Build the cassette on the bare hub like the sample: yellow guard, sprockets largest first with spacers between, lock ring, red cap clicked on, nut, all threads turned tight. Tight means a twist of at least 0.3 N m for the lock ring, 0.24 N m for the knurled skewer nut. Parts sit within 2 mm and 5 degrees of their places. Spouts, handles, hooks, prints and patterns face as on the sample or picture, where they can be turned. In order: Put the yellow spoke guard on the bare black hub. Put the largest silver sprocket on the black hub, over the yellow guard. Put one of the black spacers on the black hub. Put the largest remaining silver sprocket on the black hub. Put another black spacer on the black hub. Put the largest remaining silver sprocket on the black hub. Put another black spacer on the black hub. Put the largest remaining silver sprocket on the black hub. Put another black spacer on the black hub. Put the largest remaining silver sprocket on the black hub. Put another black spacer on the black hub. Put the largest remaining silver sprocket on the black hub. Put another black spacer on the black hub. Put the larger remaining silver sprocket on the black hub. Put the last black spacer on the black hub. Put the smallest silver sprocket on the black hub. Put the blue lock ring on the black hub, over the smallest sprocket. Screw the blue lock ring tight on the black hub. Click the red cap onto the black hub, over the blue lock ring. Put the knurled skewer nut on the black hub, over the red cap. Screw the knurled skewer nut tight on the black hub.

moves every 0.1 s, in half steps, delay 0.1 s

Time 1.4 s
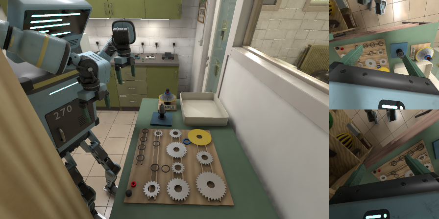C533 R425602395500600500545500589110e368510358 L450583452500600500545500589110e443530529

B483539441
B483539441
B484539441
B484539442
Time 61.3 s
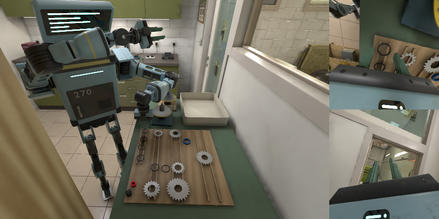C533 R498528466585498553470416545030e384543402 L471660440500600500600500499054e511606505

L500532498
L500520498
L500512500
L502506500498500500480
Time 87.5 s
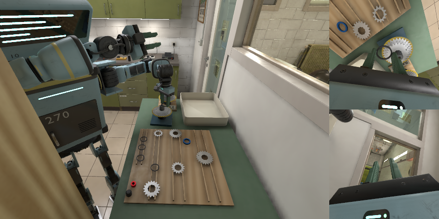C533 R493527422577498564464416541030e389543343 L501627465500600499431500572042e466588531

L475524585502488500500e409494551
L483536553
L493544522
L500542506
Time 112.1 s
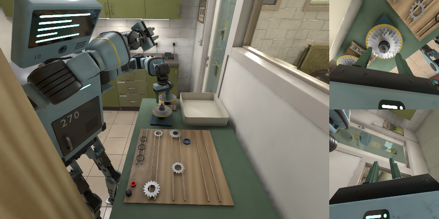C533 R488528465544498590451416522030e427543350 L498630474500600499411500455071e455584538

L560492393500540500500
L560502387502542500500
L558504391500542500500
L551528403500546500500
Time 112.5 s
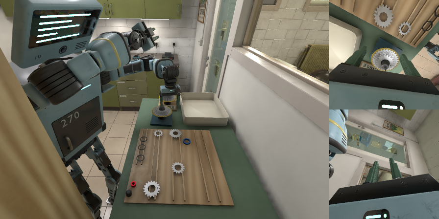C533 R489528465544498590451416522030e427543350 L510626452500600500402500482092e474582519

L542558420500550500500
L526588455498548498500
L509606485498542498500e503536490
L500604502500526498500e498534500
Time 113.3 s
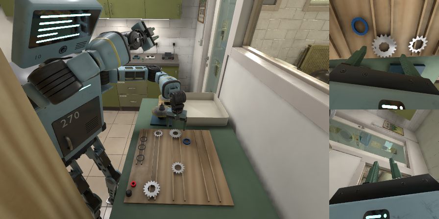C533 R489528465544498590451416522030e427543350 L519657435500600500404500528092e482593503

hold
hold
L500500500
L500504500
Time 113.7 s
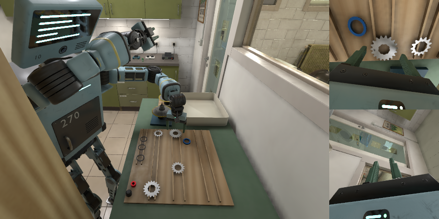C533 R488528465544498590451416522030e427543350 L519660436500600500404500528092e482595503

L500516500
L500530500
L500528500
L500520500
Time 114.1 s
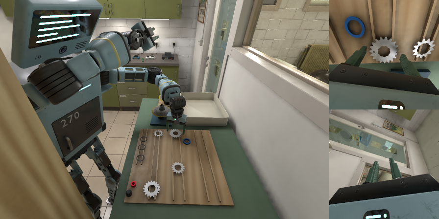C533 R488528465544498590451416522030e427543350 L519664436500600500404500527092e482596502

L500512500
L500508500500500500477
hold
L502500500
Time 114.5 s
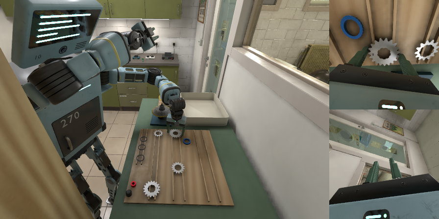C533 R488528465544498590451416522030e427543350 L519666436500600500404500527078e482597502

hold
hold
hold
L500472500
L500442500500496500500
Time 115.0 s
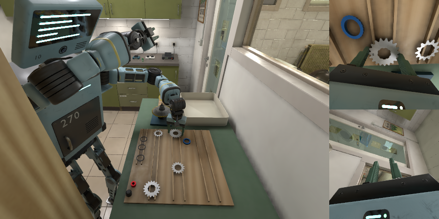C533 R488528465544498590451416522030e427543350 L519666436500600500404500527077e482597502

L502422500500486500500
L500422500502472500500
L500428500502452500500
L500440500500436500500
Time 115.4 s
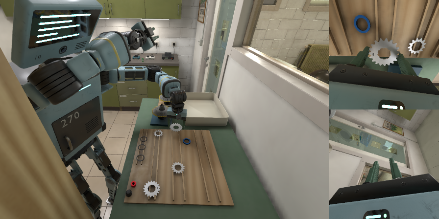C533 R488528465544498590451416522030e427543350 L519652436500600500401500517077e482592503

L500444500500428500500e500474500
L502440500500426500500e502470498
L502440500500428500500
L498448502500426500500
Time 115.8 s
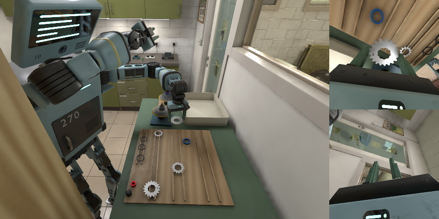C533 R488527465544498590451416522030e427543350 L520638436500600500406500467077e482586503

L496450508500426498500
L491460519500426500500
L482476533500426500500
L476486543500428500500
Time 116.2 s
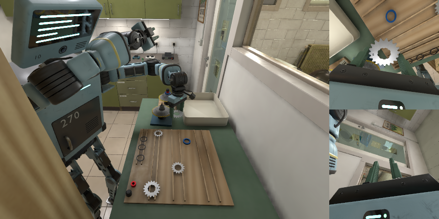C533 R488528465544498590451416522030e427543350 L518628438500600500437500423077e482583505

L473492552500426500500
L471498556500426500500
L469500556500426500500e467494552
L469500554500426500500
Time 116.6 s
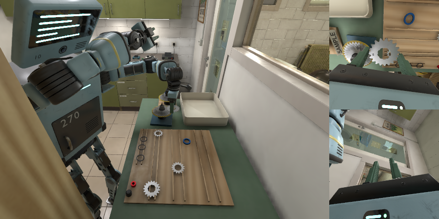C533 R488528465544498590451416522030e427544350 L513627448501600500486500401077e476583515

L469500556500426502500
L471500558500426502500
L471498554502428500500
L471500552502428500500
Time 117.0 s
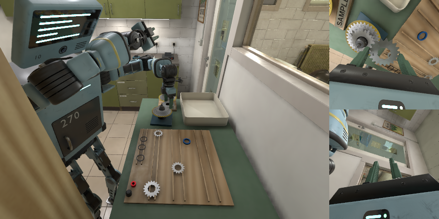C533 R488528465544498590451416522030e427543350 L506627460500600499540499408077e468583526

L471500552500426500500
L473502550500428500500
L476512545500434500500
L480524537500444500500
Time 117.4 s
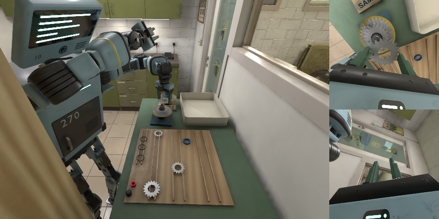C533 R488528465544498590451416522030e427544350 L499627473500600500585500447077e456583537

L485536525500466500500
L493546512
L498546504
L500538502
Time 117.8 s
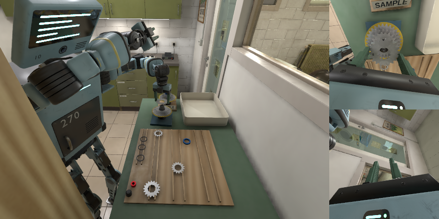C533 R488528465544498590451416522030e427543350 L497636477500600500594500466077e452585540

L500522500
hold
hold
hold
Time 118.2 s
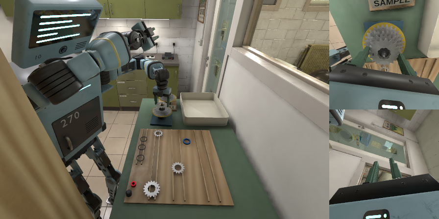C533 R489528465544498590451416522030e427543350 L497639477500600500594500466077e452585540

hold
L500500500
L498502498
L498508498
L500512500
L500512500
L500510500
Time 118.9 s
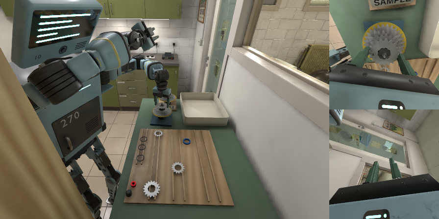C533 R488528465544498590451416522030e427543350 L496641477500600500594500466077e452585540

L500510500
L500512500
L500512500
L500510500
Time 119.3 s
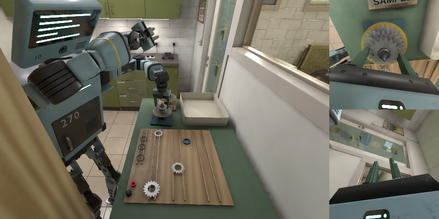C533 R488528465544498590451416522030e427543350 L497643477500600500594500466077e452586540

L500510500
L500512500
L500512500
L500508500500500500512
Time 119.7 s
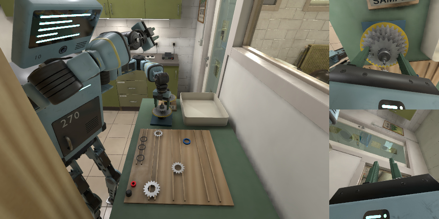C533 R488528465544498590451416522030e427543350 L497646477500600500594500466077e452586540

L500504500
hold
hold
hold
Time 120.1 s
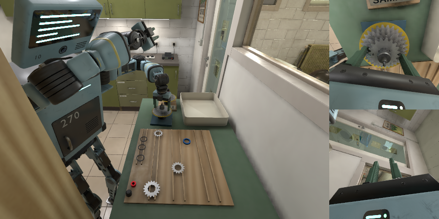C533 R488528465544498590451416522030e427543350 L497647477500600500594500466089e452586540

hold
L500474500
L500448500
L500426498
L498420494500502500488
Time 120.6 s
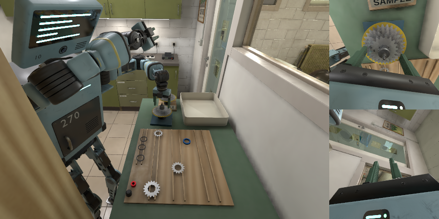C533 R488528465544498590451416522030e427543350 L497640477500600500594500466089e452585540

L493432474500520500500
L487454451500542500473e533486476
L482478431500558500500
L478490421500566500491
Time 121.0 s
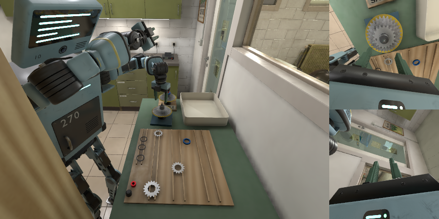C533 R488528465544498590451416522030e427543350 L494627470501600500585499447061e456583537

L476500419500570502500
L476500417500570502500
L476502417500570500500
L476502417500568500500
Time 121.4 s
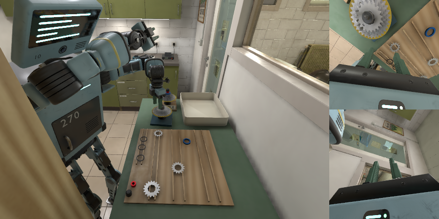C533 R489528465544498590451416522030e427543350 L489627450500600500542500409054e470582524

L476500417500568500500e549494433
L476500417498570500500e544492430
L476502417498570502500
L474506417500568502500
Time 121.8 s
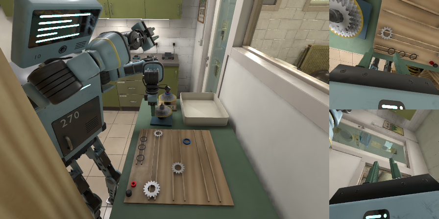C533 R488528465544498590451416522030e427543350 L484627434500600500497500400054e478581512

L476512419500568500500
L476520423498570500500
L478530427498570500500
L478536431500570500500
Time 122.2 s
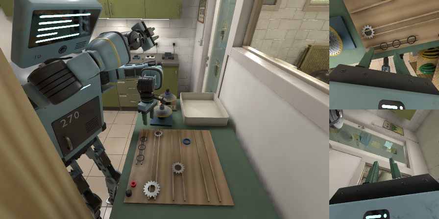C533 R489528465544498590451416522030e427543350 L479630417500600500447500415054e485583495

L480540431500568500500e514514429
L478540429498568500500
L478540429498570500500
L478540431500570500500
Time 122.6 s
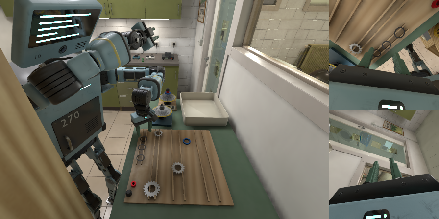C533 R488528465544498590451416522030e427543350 L474640400500600500409500458054e489588475

L483536441500570500500
L485538451498566500500
L488554463498542500500
L490568470
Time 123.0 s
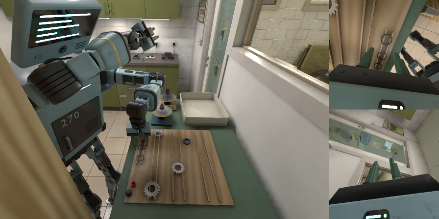C533 R488528465544498590451416522030e427543350 L471649389500600500400500500054e488593464

L495564482
L498546494
L500526500
hold
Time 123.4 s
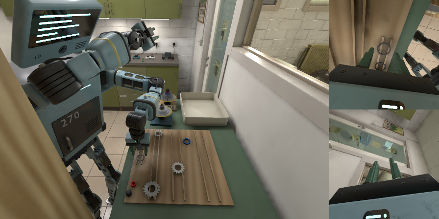C533 R489528465544498590451416522030e427543350 L470660386500600500400500501054e487599461

hold
hold
L502516502
L502530502
L500530502
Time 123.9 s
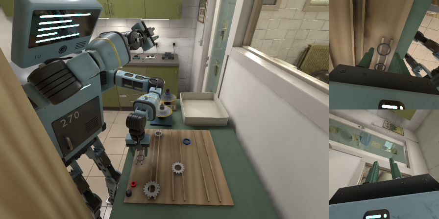C533 R488528465544498590451416522030e427543350 L470661387500600500400500501054e487599461

L500520500
L500510500
L500506500500502500480
hold
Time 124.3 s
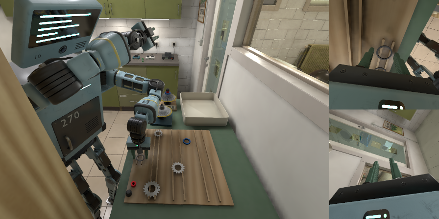C533 R488528465544498590451416522030e427543350 L470666387500600500400500501054e487602461

L502502500500500500500
hold
L500500500
hold
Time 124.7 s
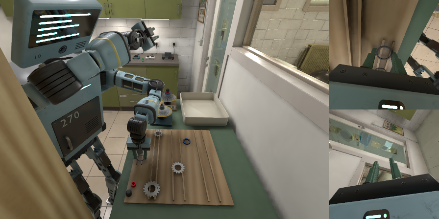C533 R489528465544498590451416522030e427543350 L470666387500600500400500501042e487602461

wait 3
L500474502
L502446506
L509422524
L514414545e511446548
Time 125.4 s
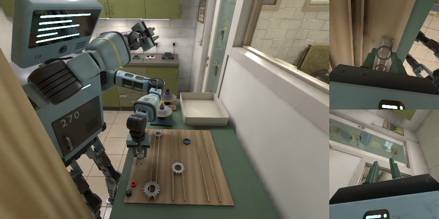C533 R488528465544498590451416522030e427543350 L471658388500600500400500501042e488597464

L522414571
L527420591
L529428601
L531428602
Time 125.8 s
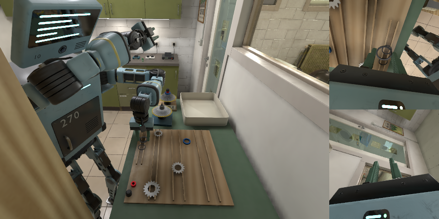C533 R488528465544498590451416522030e427544350 L475642401500600499400500502042e489589477

L532434604
L534444610
L536466616
L538486620
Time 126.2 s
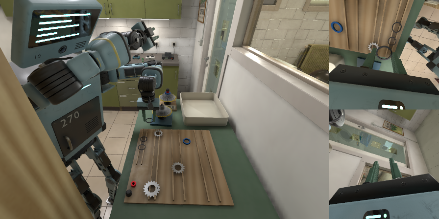C533 R488528465544498590451416522030e427544350 L482627427500600499400500502042e481582507

L537498622e434498610
L537500624e427498600
L535500624e423502590
L535502622e422504578
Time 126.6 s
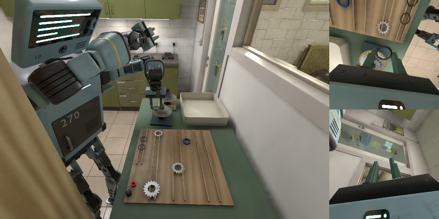C533 R489528465544498590451416522030e427544350 L490626454500600499400500502042e465582529

L532512608
L527524591
L517536555
L507544524
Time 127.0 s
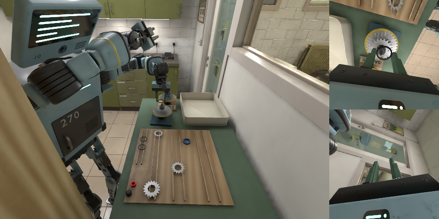C533 R488528465544498590451416522030e427544350 L496629474500600499400500502042e454583538

L502544506
L500536502
L500520500
hold
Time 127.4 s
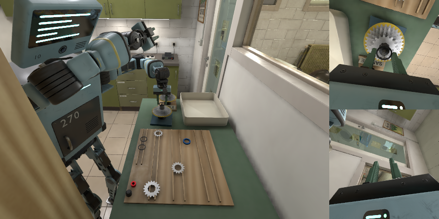C533 R489528465544498590451416522030e427543350 L497638477500600500400500502042e452585540

hold
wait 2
L500502500
L500504502
L500510502
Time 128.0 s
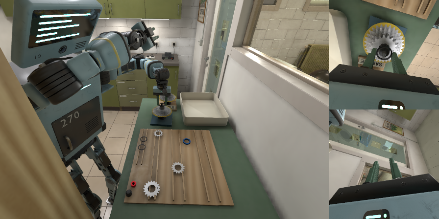C533 R488528465544498590451416522030e427543350 L497639477500600499400500502042e452585540

L500516500
L498518500
L500516500
L500510500
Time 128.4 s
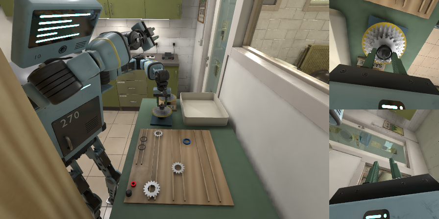C533 R489528465544498590451416522030e427543350 L497642477500600500400500502042e452585540

hold
hold
hold
L500502500
L500506500
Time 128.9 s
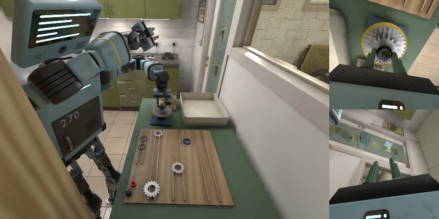C533 R488528465544498590451416522030e427543350 L497643477500600500400500502042e452585540

L500510500
L500512500
L500512500500500500510
L500508500
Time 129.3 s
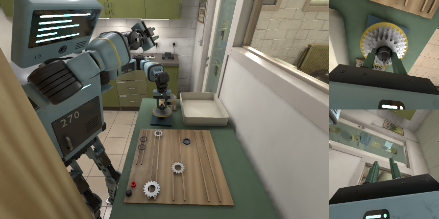C533 R488528465544498590451416522030e427543350 L497645477500600500400500502042e452586540

hold
hold
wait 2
L500474500
L500444500500500500503
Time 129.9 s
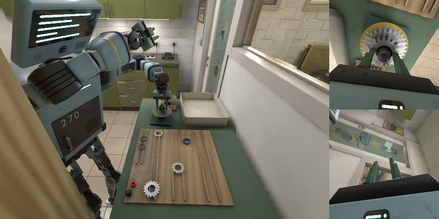C533 R489528465544498590451416522030e427544350 L497644477500600500400500502052e452585540

L502422494
L499418480500500500521
L497438440500502500500
L495466398500504500515e575488438
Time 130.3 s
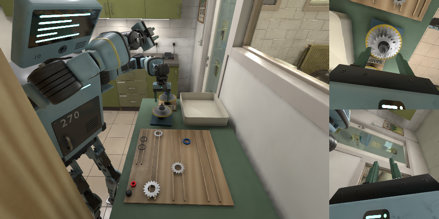C533 R488528465544498590451416522030e427543350 L496629474500600499400500502075e453584539

L493488370
L491496364500504500500
L489502364
L491502364500504500500
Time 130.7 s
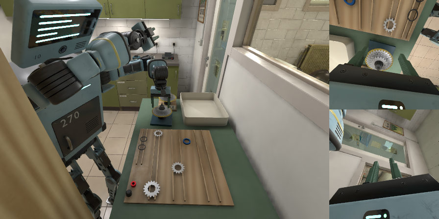C533 R489528465544498590451416522030e427543350 L495626447500600500400500505084e471582523

L491500366500504500500e564494382
L491500364498504500500e552490377
L491502364498504500500
L491502364498504498500
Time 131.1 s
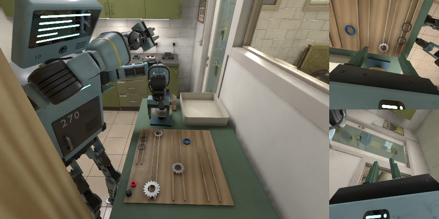C533 R489528465544498590451416522030e427544350 L493627418500600500400500507084e485581497

L489512366500504498500
L491522366500504500500
L491536368498504500500
L491544372498504500500
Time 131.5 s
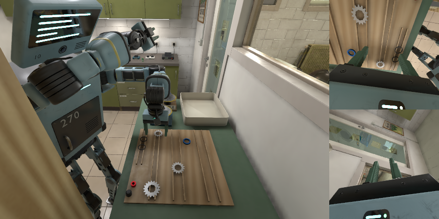C533 R488528465544498590451416522030e427543350 L491630389500600500400499510084e489582469

L491548376498504498500
L491552376500504498500
L494556378500506498500
L494558384
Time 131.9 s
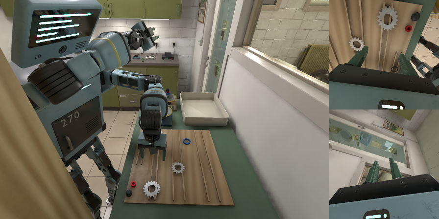C533 R489528465544498590451416522030e427543350 L489640362500600501401500513084e484587442

L495570412
L499576446498502500500
L503570476
L504554494
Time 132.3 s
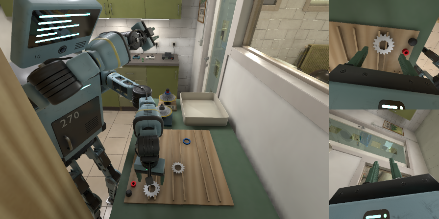C533 R488528465544498590451416522030e427543350 L487656345499600500401499515084e471595420

L504528500
L502510500
hold
hold
L500516502
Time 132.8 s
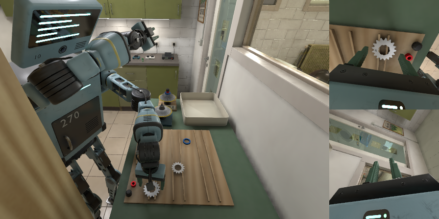C533 R488528465544498590451416522030e427543350 L488660345500600500401500515084e470597419

L500530504500498500500
L500530504
L500520502
L500512500
